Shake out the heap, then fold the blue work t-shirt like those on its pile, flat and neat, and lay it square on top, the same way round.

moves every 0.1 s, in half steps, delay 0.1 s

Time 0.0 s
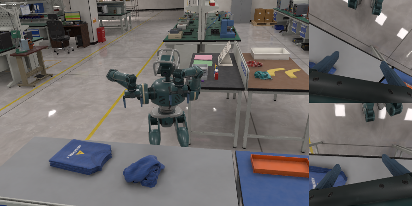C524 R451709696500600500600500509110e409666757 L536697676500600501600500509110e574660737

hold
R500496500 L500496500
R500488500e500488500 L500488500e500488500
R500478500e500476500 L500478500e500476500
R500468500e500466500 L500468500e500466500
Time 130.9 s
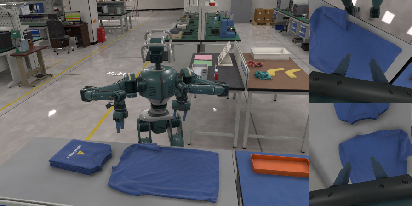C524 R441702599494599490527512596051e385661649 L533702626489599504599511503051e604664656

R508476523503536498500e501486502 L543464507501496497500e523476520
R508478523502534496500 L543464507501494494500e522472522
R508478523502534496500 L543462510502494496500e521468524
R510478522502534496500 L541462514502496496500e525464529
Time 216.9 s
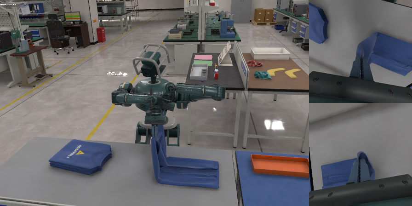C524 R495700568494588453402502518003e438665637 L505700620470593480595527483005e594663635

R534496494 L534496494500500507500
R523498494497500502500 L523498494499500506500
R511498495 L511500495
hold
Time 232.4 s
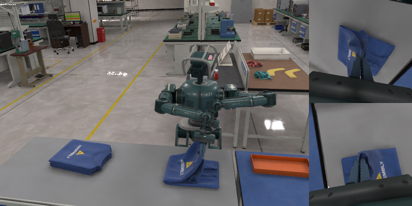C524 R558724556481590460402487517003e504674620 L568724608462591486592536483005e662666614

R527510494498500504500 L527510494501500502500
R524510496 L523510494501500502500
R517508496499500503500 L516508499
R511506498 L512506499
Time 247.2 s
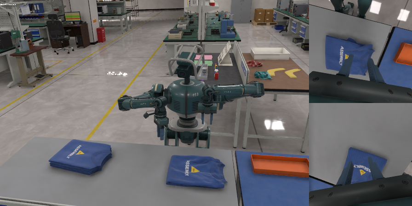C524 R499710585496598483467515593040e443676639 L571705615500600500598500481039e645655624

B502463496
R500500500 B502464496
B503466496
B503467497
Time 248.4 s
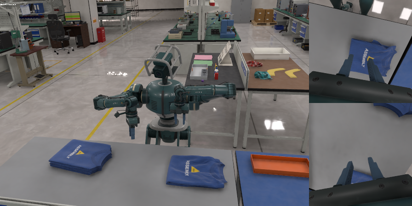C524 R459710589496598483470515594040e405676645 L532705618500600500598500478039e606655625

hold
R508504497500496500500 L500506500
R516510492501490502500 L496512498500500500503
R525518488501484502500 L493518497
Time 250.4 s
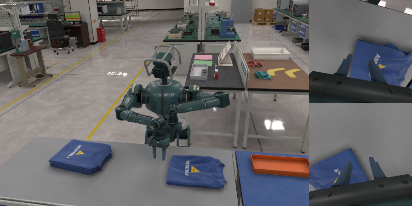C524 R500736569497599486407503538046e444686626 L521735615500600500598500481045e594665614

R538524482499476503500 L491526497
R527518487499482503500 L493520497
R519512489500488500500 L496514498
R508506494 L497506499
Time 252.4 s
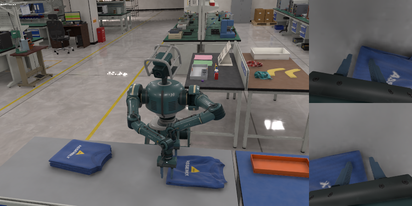C524 R509767564497599486402499518046e459702627 L518767614500600500598500482045e586681608

hold
R500504500 L500502500
hold
hold
R500500500
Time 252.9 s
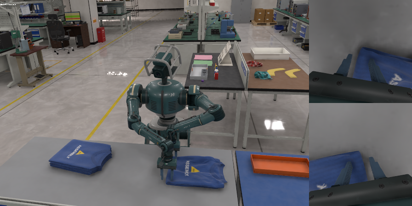C524 R509769565497599486402499518046e460704627 L518769614499600500598501483045e585682608

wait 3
R500502500 L500504500
R500506500 L500506500
R499508498 L500506500
R499506498 L500506500
R500506500 L500506500
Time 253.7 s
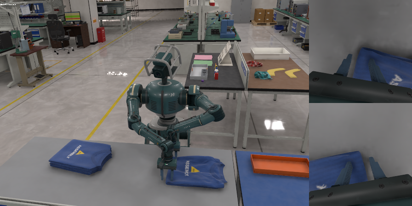C524 R509770564497599486402499518046e460704627 L518770614499600500598501483045e585683608

L500506500
L500506500
R499506498500500500492 L500504500500500500493
R503506498 L503504498
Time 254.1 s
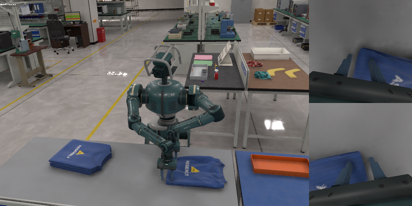C524 R509770565497599486402500518046e460704627 L518771614500600500598500483045e585683607

R506506498500500500487 L506504498501500502489
R506506498 L508504497
R505506497501502502490 L506504498501500502492
R505506497 L509504499
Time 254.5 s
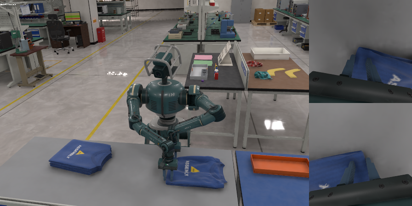C524 R511770564498599486402500517029e461704627 L519771614499600500598501483029e587683608

R506506498501500502490 L509504499500500500490
R508506497501500502490 L511506498
R508506497500500500494 L512506497500500500493
R511506498500500500494 L514508495502500499493
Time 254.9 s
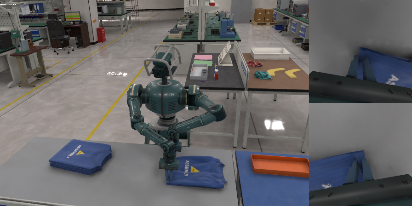C524 R512770564497599487402500518012e465704628 L520770614499600500598501482013e588683608

R512506497 L511506495
hold
R509506499
hold
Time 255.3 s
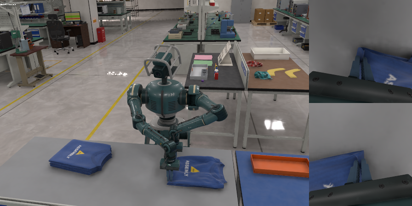C524 R513770564497599487402499518007e467704628 L522770613499600500598501482007e590683609

hold
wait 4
R504500499498500497500 L505500497499498496500
R503490501497500492500 L503490498498498494500
R500478500498498489500 L500476500498500489500
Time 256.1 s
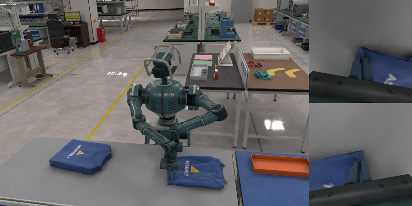C524 R513770564497599486402500518006e466704628 L522770613500600500599500483007e590683609

R494466499498498487490 L496464501497500485500
R489458502498500482500 L491456501495500482500
R485456503495500479500 L488454503495500479500
R482456502495500479500 L483454504495500479500
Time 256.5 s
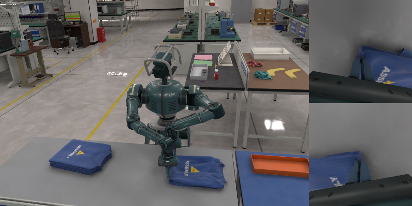C524 R512763564507598484402510517004e456702626 L521763613510599498598490483007e584678608

R481456503497500478500 L482456505497500478500
R479458505497500478500 L479460505497500478500e438468501
R476460504495500479500 L476460504495500479500
R475462502495500479500 L475462505495500479500
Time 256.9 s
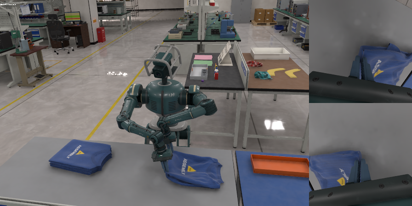C524 R508753565523595481405526517004e441702627 L517753614526596495595474483006e571671607

R475466505497500478500e442502517 L475466505495500479500
R475472505497500481500e448498516 L475472505497500481500
R476476504496500483500e457502515 L476478507496500483500
R482484502498500487500 L482484505498500487500
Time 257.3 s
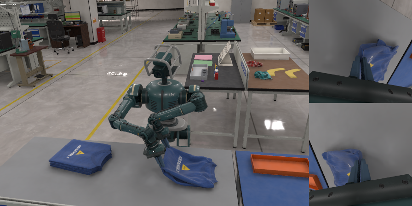C524 R503746565538590478410541516004e428702631 L512746615541591492590459485006e558667609

R488490501499500491500 L488490503499500491500
R496496501 L494496502
hold
R500500500
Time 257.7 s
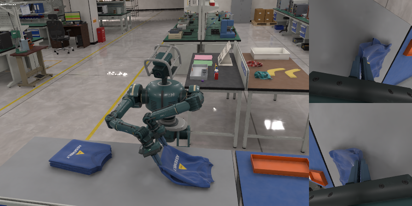C524 R500743566544587477413547515004e424703633 L509743616547588491587452485006e551666610

hold
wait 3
L500500500500500500490
hold
hold
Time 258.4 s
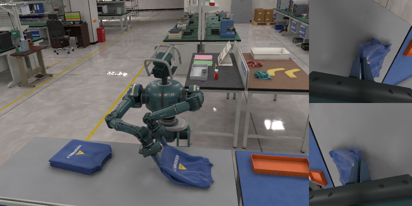C524 R500743566543587477413547515004e424703633 L509743616547588491587453485005e551666610

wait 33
B500498499
B500493498
B500488497
B501483495
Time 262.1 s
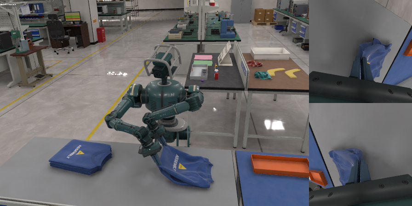C524 R499743566543587477413547516004e422703633 L508743616546588491587453485005e550666610

B501479493
B501475492
B501471491
B501468490
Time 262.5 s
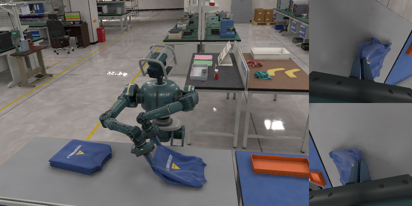C524 R487743568543587477413547517004e412703636 L497743617546588490586453483005e539666611

B501466489
B501465489
B500464489
B500464488
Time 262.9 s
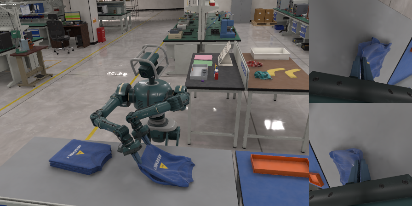C524 R468743571542587475414547520004e395703642 L479743620546588489586452480005e522666612

B501464488
B501466489
B501469491
B501472491
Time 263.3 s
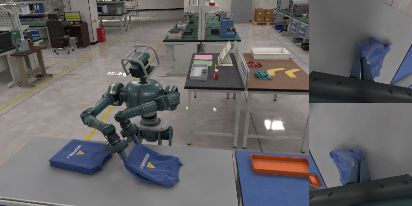C524 R447743575541587474415547523004e378703648 L461743624546588487585452477005e503666614

B501475492
B501479493
B500484495
B500489497
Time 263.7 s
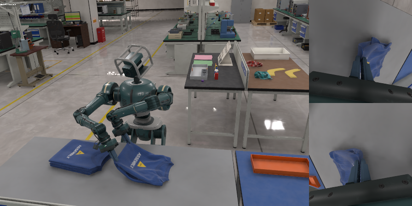C524 R433743578541587473416547525004e365703653 L448743627545588486584452475005e489666616

B500494498
hold
hold
hold
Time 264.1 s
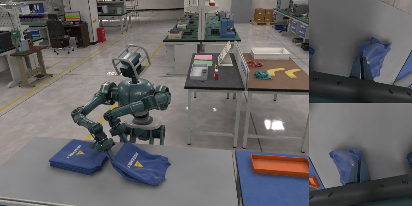C524 R429743580540587472416547526004e362703655 L444743628545588486584452475005e486666617

hold
hold
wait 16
B500499500
B500495500
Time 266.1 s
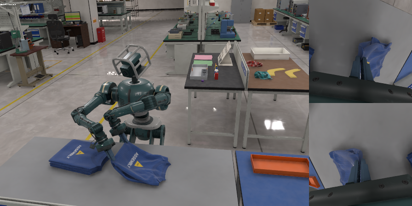C524 R429743580540587472416547526004e362703655 L444743628545588486584453475005e486666617

B500490500
B500485500
B500480500
B500476500
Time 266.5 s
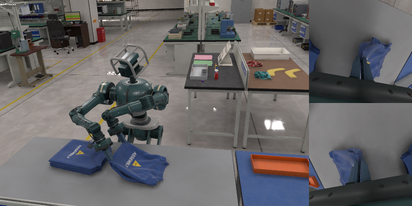C524 R425743581540587472416547526004e358703656 L440743629545588486584453475005e482666618

B500472500
B500469500
B500467500
B500465500
